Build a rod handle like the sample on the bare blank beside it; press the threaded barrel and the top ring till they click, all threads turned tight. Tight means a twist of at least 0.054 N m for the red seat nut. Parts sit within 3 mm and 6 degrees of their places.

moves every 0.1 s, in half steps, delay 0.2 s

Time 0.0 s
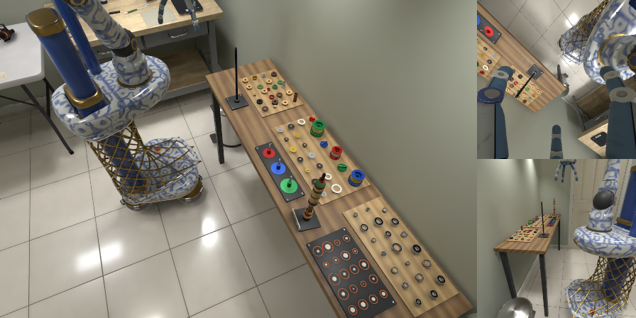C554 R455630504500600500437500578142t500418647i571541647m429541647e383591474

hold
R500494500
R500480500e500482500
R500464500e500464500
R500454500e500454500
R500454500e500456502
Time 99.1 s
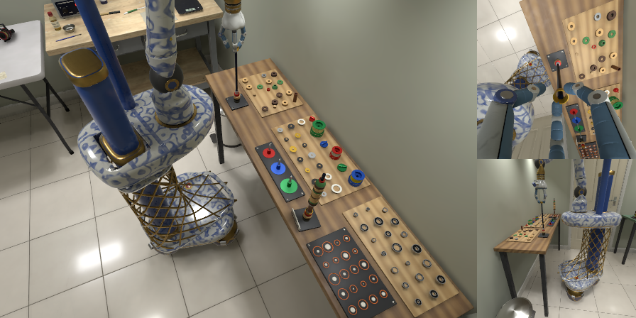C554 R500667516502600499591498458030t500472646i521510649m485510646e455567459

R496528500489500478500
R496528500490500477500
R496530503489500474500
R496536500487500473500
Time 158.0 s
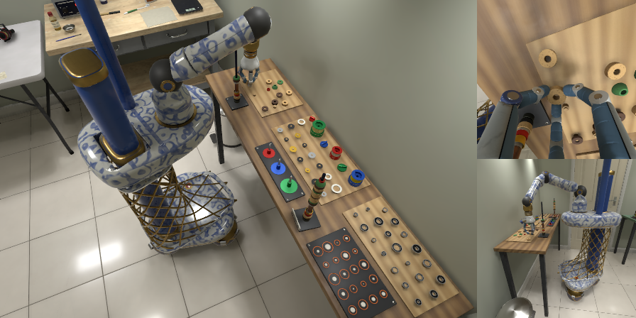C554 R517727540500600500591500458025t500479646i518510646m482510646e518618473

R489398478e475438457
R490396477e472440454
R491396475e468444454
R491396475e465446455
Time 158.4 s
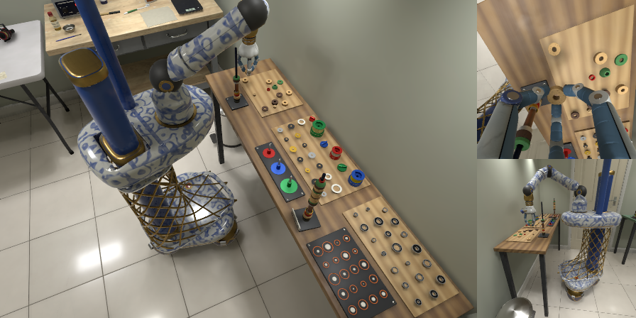C554 R516710537500600500591500458025t500479646i518510646m482510646e514605465

R491394475e464450456
R488394476e461452457
R485396476499498502500e458456460
R480398474e455458461
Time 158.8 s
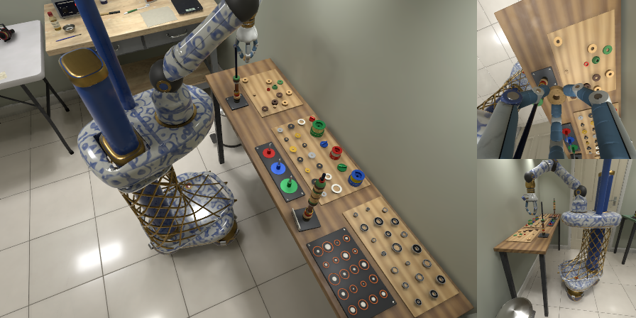C554 R513688532500600500591500458025t500479646i518510646m482510646e506594455

R475400471i487494494m513492494e452460462
R470404471e453464464
R468416470500502500500e455470465
R469440468e464478465
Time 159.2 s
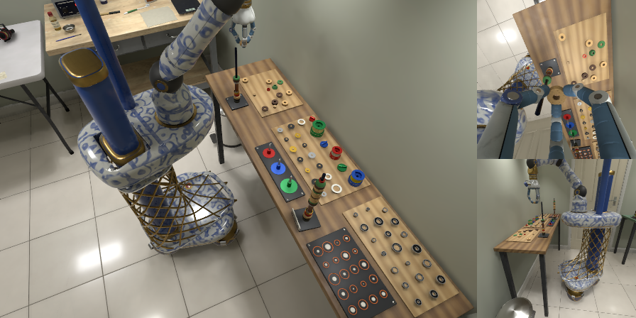C554 R510666526500600500591500458025t500479646i518510646m482510646e496584446

R475464466
R486492475
R496514482
R501520489
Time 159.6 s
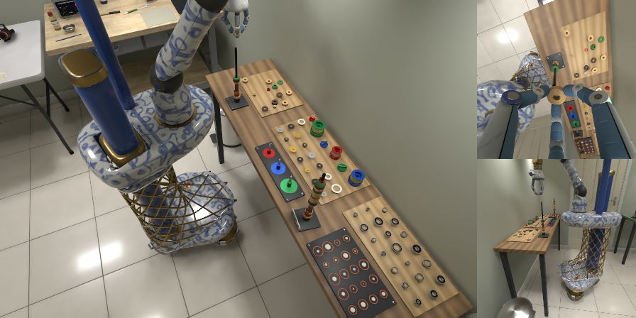C554 R502650519501600501591500458025t500479646i518510646m482510647e488579439

R502514492
R501506498499500502500
R500502500
hold
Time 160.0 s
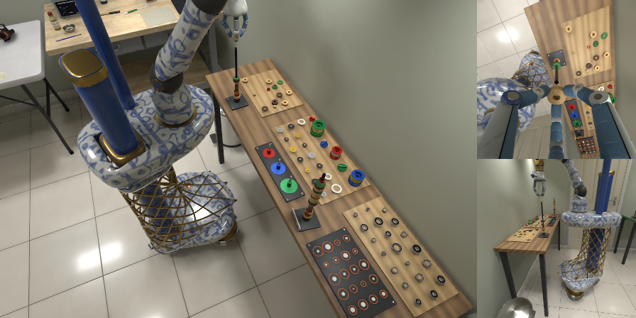C554 R502653516500600500591500458025t500479646i518510646m482510647e488579436

hold
R500516500
R501534503
R501540503
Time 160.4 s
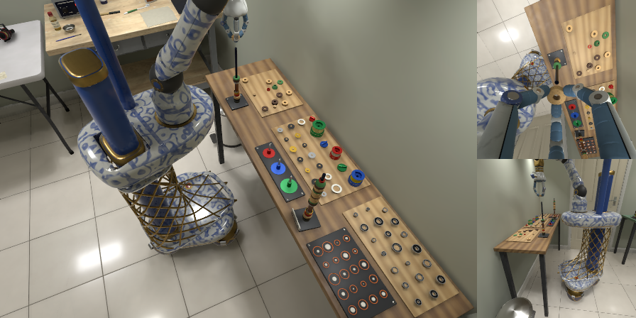C554 R502654516499600500591501458025t500479646i518510646m482510647e488579437

R499534502
R498526499e508506502
R501518498e507506499
R502512501e506504501
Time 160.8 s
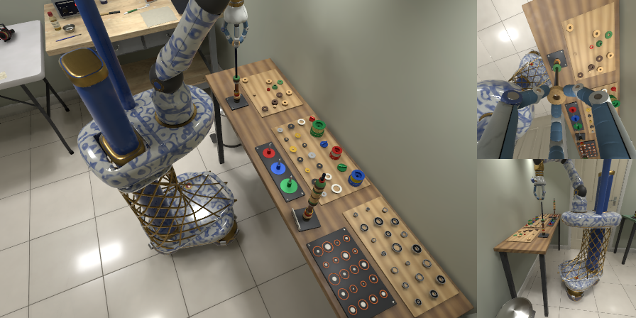C554 R502661516499600500591501458025t500479646i518510646m482510647e490580438

R500510500e504502502
R498506499e502500501
R500504500
hold
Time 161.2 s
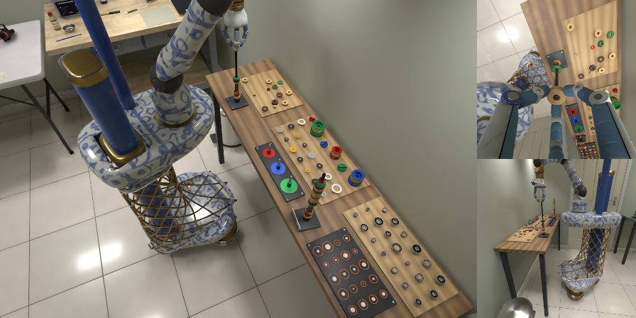C554 R502664516499600500591501458025t500480646i518510646m482510647e491581438

hold
R497512501497500496500
R495524502497500492500t500510495i488493494m513492493
R493528505495500488500
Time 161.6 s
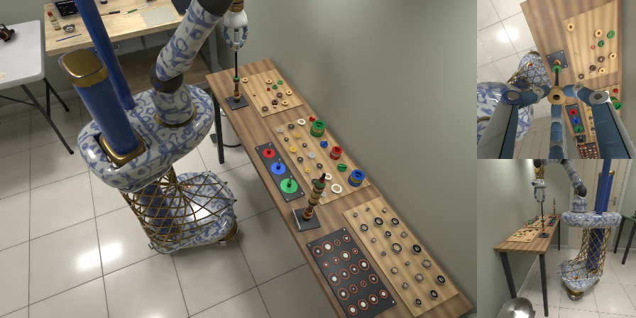C554 R502665516499600500591501458025t500480646i518510646m482510647e491581438

R491526504494500486500
R491526504492500480500
R489526503491500479500t500508497i489490494e477486540
R491528504490500477500e480490546
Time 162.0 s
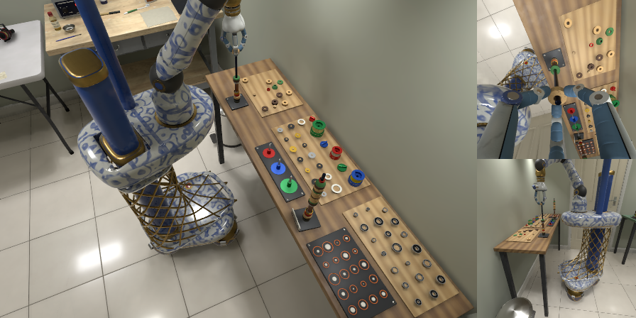C554 R501670516507600496590492458025t500481645i518512646m481511647e488578443

R494530503488500476500t500506498m515491492
R492532503489500474500t500505498i484493493
R492540503489500474500
R494562503491500479500i485494493m515491493
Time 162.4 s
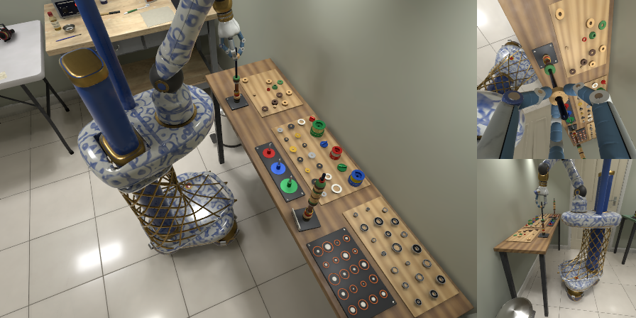C554 R501675517521597490588476459025t500483645i520510647m481511647e484576453

R496582503493500487500m516492492e543536565
R496584503e548542555
R495572502t500504498i484492492m516494492e539538543
R496552500i483492492m517495493e524528531
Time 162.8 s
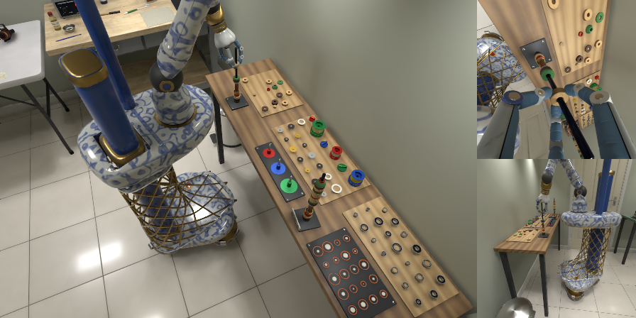C554 R500688517537591482582459461025t500483644i520512647m480510647e487580466

R497536501i484492493e518520521
R497520501t500503499m518493492e510512512
Ri483493492m517494492e503504504
R497500501i482492491
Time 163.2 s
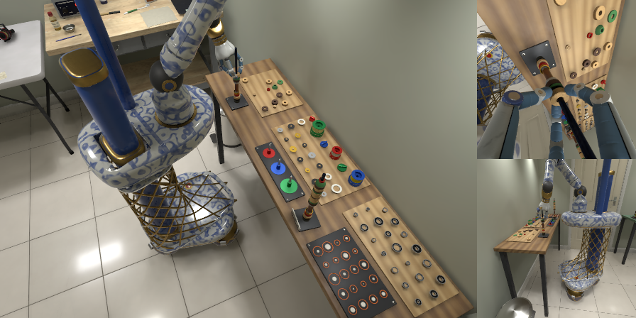C554 R500700517538591482582458461025t500484644i520512647m480511647e493586473

Ri483493492m517494492
hold
Rt500502499i487495494m513496494
Rt500501500i495498499m505498499
Rt500499500i501500500m499500500
Rt500498500i501500500m499500500
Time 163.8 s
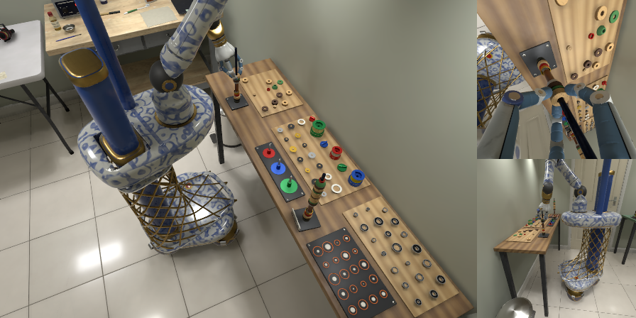C554 R500701517538591482582458461025t500484644i520512647m481512647e493586474

Rt500497500i501500499m499500499
Rt500497500i501501499m498501499
Rt500494501i504502500m496502500
Rt500490502i506504500m493504500
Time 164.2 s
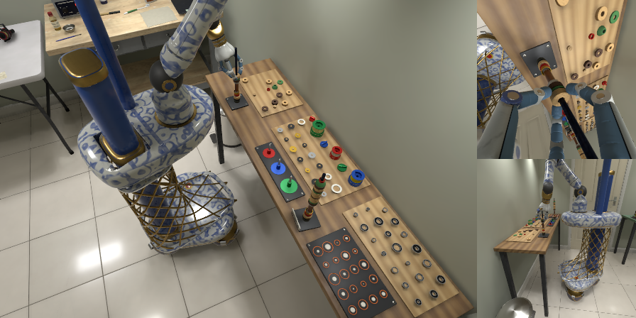C554 R500701517537591482582458461030t500482644i522513647m479513647e493586474

Rt500490502i504502500m495502500
hold
hold
hold
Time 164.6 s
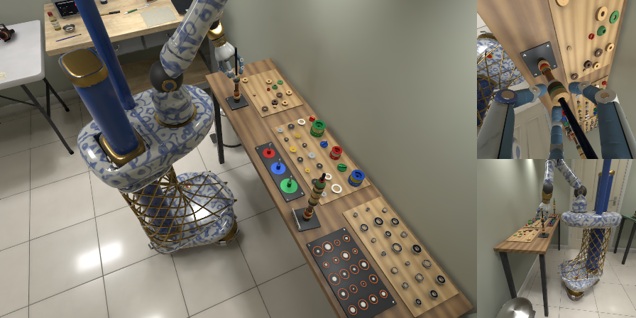C554 R500701517537591482582458461044t500472646i527516647m473516647e493586474

R497500501t500499500
R488498505
R477494513t500499500
R468494526502500501500
R468496540502500505500e504514522
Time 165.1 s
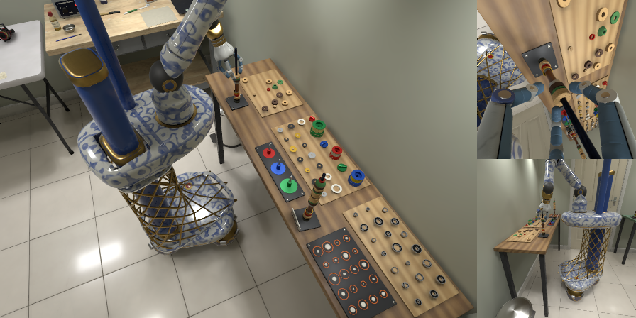C554 R498701518538591482582458461047t500469646i527516647m472516647e493586474

R483504559505500512500e522528523
R500516572509502518500
R522532579513500523500
R541546578514500525500
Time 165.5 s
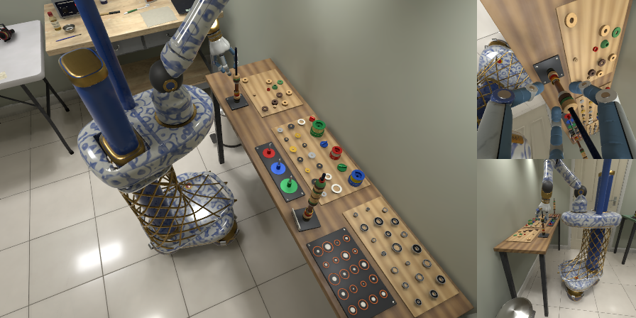C554 R493701528532593484584464460047t500469646i527516647m472516647e494589479

R558554571514500525500e563576504
R562556566514498525500e563582501
R561552561513498523500e553580503
R554548556512500520500e542576506
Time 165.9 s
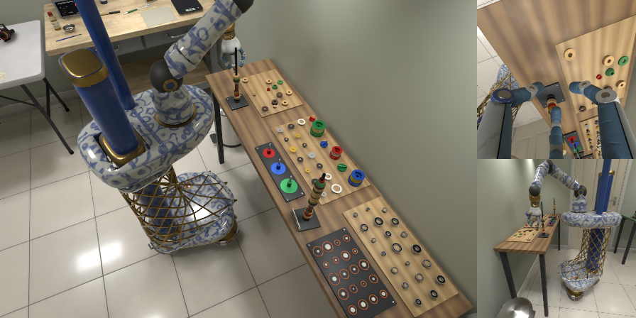C554 R500709542517598491588481458047t500469646i527516647m472516647e505602483

R542546540510500515500e531566505
R531546523506498510500
R516538504504498505500
R506530492
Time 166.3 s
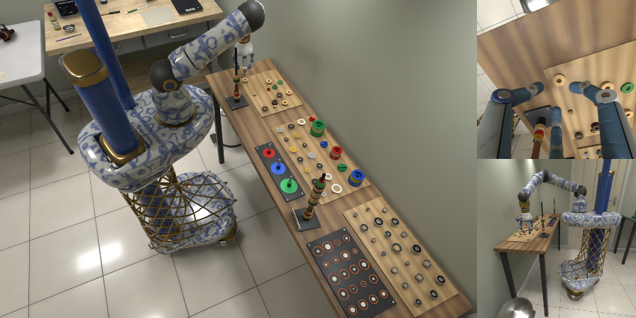C554 R511721554501600499590498457047t500469646i527516647m472516647e514618484

R501518489
R499510493
R500506496
hold
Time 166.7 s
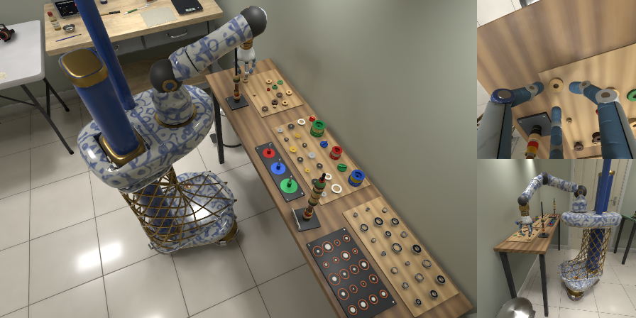C554 R513727553500600500591500458047t500469646i527516647m472516647e516623484

hold
hold
R499514502i498499499m502499499
R499528502t500504499i494496498m506497498
R499534502t500502500i498498500m502499500
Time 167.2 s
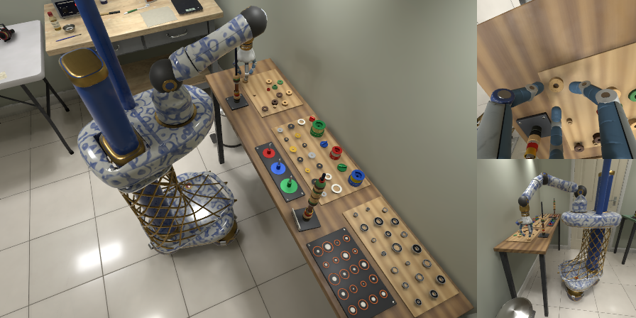C554 R513727553500600500591500458047t500469646i527516647m472516647e516623484

R500532500t500502500i498499500m502499500
R500526500t500505499i493496498m507496498
R500518500t500501500i499500500m501500500e504516500
Rt500504499i495497498m505497498
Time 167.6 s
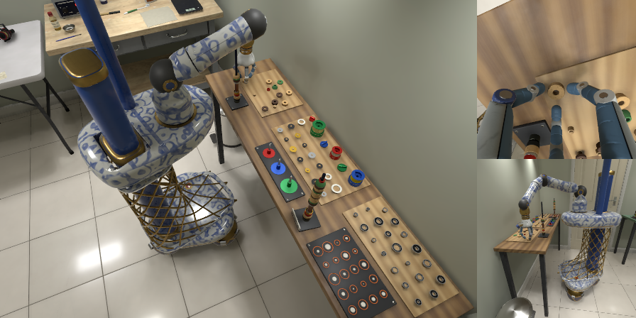C554 R513734553500600500591500458041t500471646i524514646m475514646e516627486

Rt500499501i504502501m497502501
hold
Rt500498501m496502502
Rt500502500i499500501m500500501
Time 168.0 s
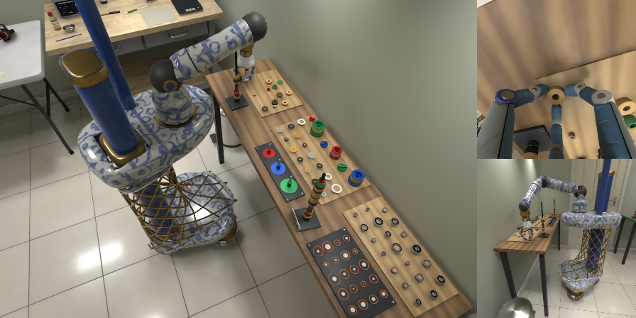C554 R513736553500600500591500458032t500474646i520512645m480512645e517629486

Rt500508500i493496501m506496501
R500498500t500512500i490495500m510494500
Rt500512500i489494500m511494500
Rt500501499i497498498m503499498
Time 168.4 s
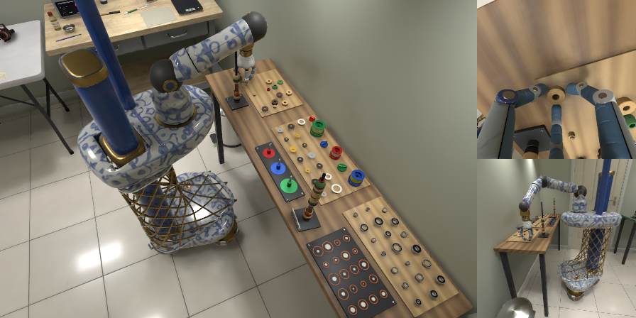C554 R513736553500600500591500458037t500474646i523513647m477513647e517629486

Rt500504497i491495495m508495495
Rt500508494i486492491m513492491
Rt500510495i485492492m514492493
Ri486493493m513493493
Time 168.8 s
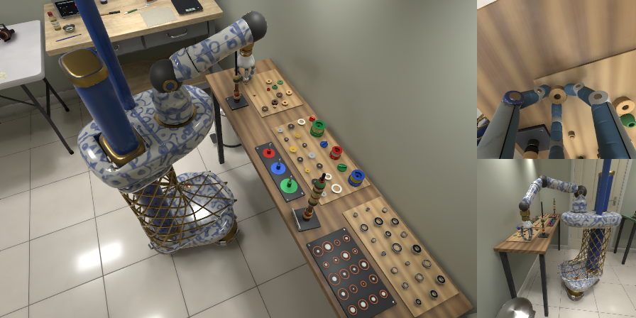C554 R513736553500600500591500458027t500480647i520511647m481511647e517629486

R500498500
R500486500
R500470500
R499452497
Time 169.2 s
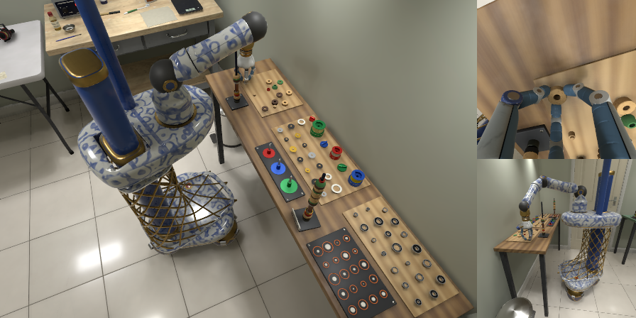C554 R513736553500600500591500458025t500480646i519510646m482510646e517629486

R498440495
R495426484e495452470
R492412476e494446459
R492402469e489438451
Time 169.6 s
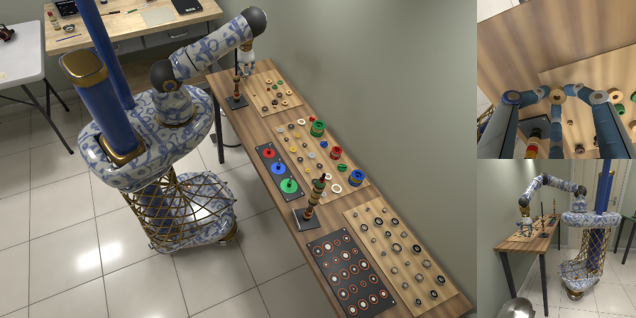C554 R513727553500600500591500458025t500480646i519510646m482510646e516622483

R492398464e484434449
R491398461e480434447
R492398460e477438445
R494396461e472442445
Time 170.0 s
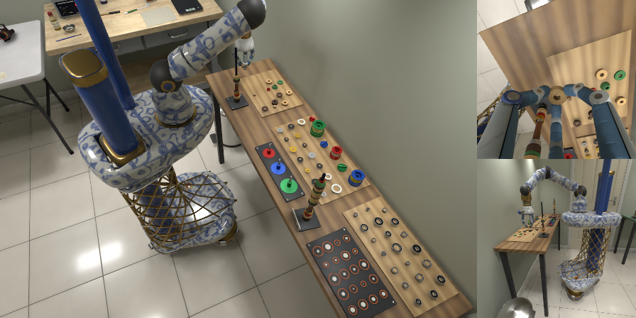C554 R511710548500600501591500458025t500480646i519510646m482510646e514609473

R494396461e470446446
R491396461e465448446
R489396460e462452448
R486398459e460454447
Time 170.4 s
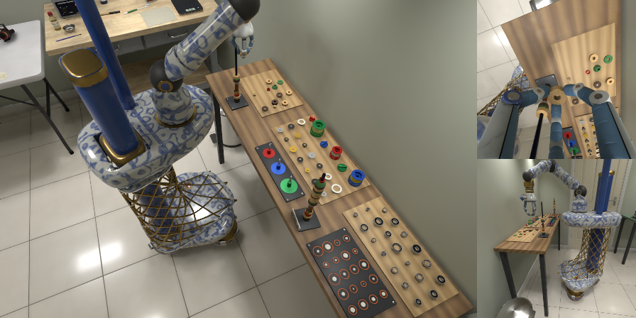C554 R510688539501600501591500458025t500480646i519510646m482510646e508596461

R485400456e457458448
R481406454e457462448
R478416452e457470448
R479436450e464478452
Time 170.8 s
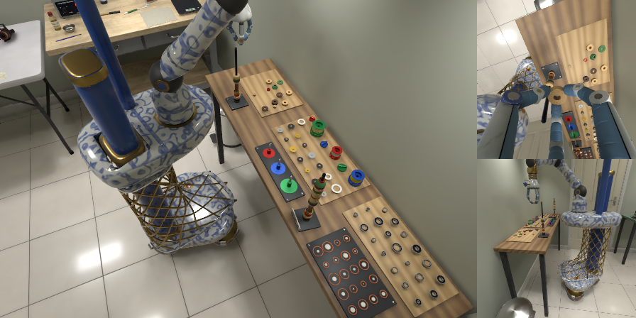C554 R506664530501600501591500458025t500480646i519510646m482510646e499586450

R484462453
R491492466
R498516478
R501520489
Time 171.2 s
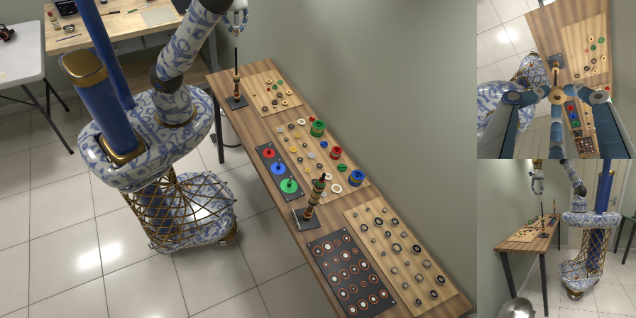C554 R502650519501600500591500458025t500480646i519510646m482510646e491581439

R501512494
R500506496
hold
hold
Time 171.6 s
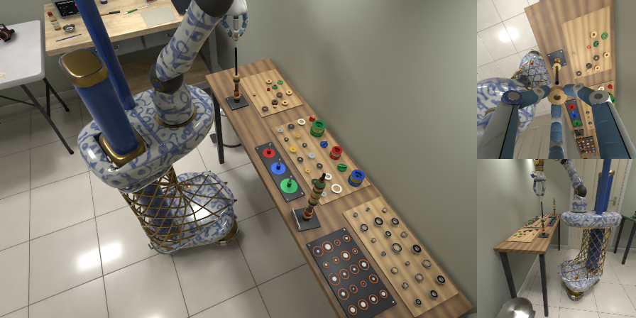C554 R502653516500600500591500458025t500480646i519510646m482510646e490581436

hold
R502516501
R502534501
R500540500
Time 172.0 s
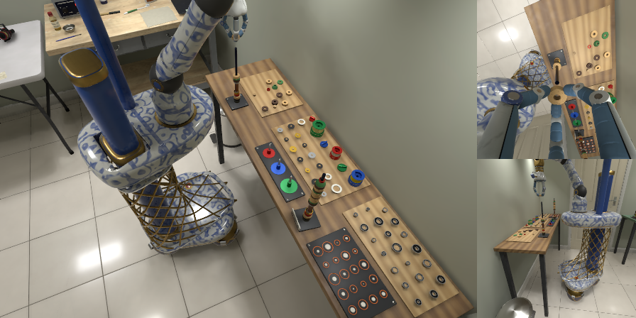C554 R502654516500600500591500458025t500480646i519510646m482510646e490581436

R498536499e512508502
R500526500
R501518498
R500512500
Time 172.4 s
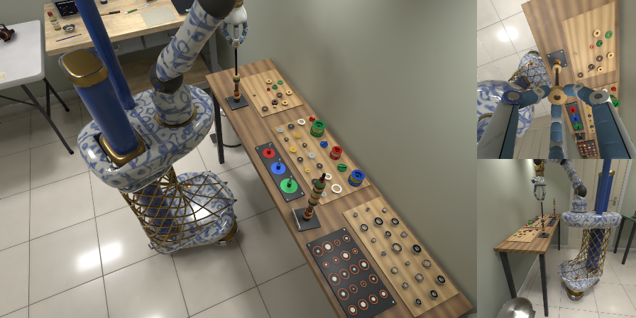C554 R502661516500600500591500458025t500480646i519510646m482510646e492582437

R500510500
R500506500t500510495m513494494
hold
hold
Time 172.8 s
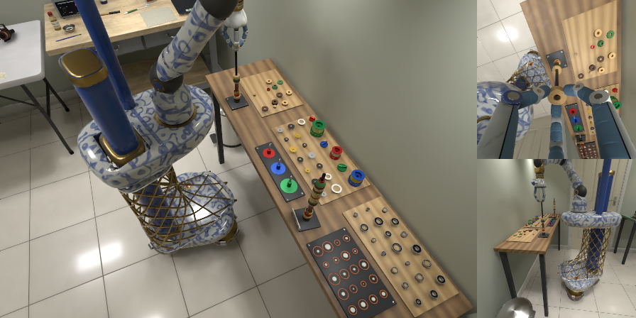C554 R502664516500600500591500458025t500480646i519510646m482510646e493583438

hold
R499512502499500497500
R496524503498500495500
R494528503495500488500
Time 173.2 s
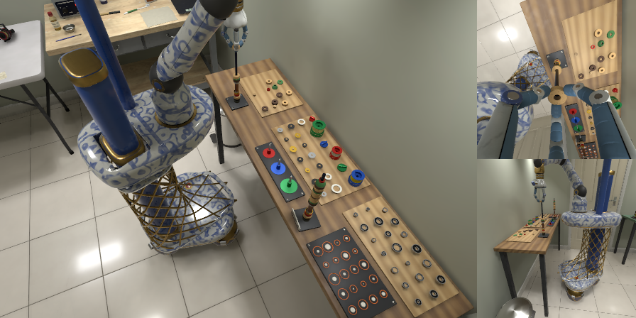C554 R502665516500600500591500458025t500481646i519510646m482510646e493583438

R492526503492500485500
R492526503493500483500
R492526503492500480500e481486535
R494526503491500479500
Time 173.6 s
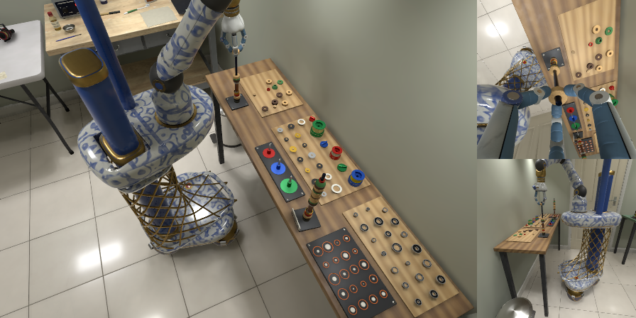C554 R501671516509600495590490458025t500482645i519511646m482511646e491580442

R494526503489500478500
R494530503488500476500t500507497m513491493
R494536503489500474500
R495552502491500477500e506512562
